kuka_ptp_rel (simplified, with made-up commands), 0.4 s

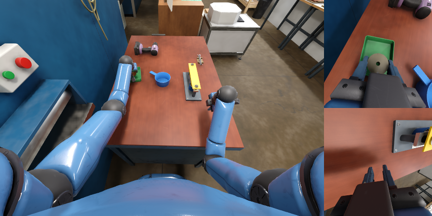R joints 10 14 123 0 -114 -104, 528 -293 76, 38 -7 -92, 92 9 38, 28. L joints -1 54 47 -7 -61 11, 855 227 81, 63 10 -77, 15 -99 0, 55. Torso joints 652. Base. Head 0 55. Camera 103 0 667, 57 0 -82, 0 -100 0

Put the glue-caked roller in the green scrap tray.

R: PTP_REL {A1 0.05, A2 -0.03, A3 0.04, A4 0.04, A5 0.01, A6 -0.02}
L: PTP_REL {A1 0.14, A2 0.26, A3 -7.54, A4 -0.12, A5 7.30, A6 0.34}
L: GRIP(45.3)
